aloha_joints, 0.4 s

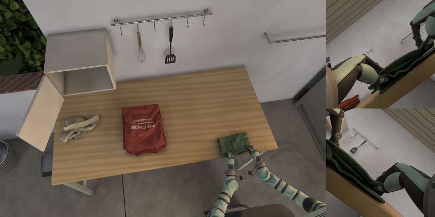R joints 18 15 -40 77 -94 -42 142, 546 -73 833, 86 21 -46, 47 1 88, 0, tips 11 32 105, 18 41 105, 4 43 105. L joints 15 14 -41 81 64 45 -64, 523 67 831, 87 -19 -46, -47 -1 -88, 2, tips 14 -29 106, 18 -43 106, 3 -44 106. Torso joints 281. Base. Camera 154 579 2335, 46 -7 -89, -14 -99 0
[0.261, 0.242, -0.723, 1.405, 1.122, 0.784, -1.124, 0.03, 0.014, -0.029, 0.106, 0.018, -0.043, 0.106, 0.003, -0.044, 0.106, 0.319, 0.256, -0.704, 1.350, -1.635, -0.739, 2.473, 0.00, 0.011, 0.032, 0.105, 0.018, 0.041, 0.105, 0.004, 0.043, 0.105, 0.281, 0.000, 0.000, 0.000]

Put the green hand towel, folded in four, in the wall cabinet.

[0.260, 0.242, -0.708, 1.427, 1.145, 0.761, -1.146, 0.09, 0.012, -0.029, 0.105, 0.018, -0.051, 0.105, 0.003, -0.050, 0.105, 0.321, 0.258, -0.693, 1.368, -1.618, -0.720, 2.442, 0.09, 0.013, 0.029, 0.105, 0.018, 0.051, 0.105, 0.004, 0.049, 0.105, 0.281, 0.000, 0.000, 0.000]
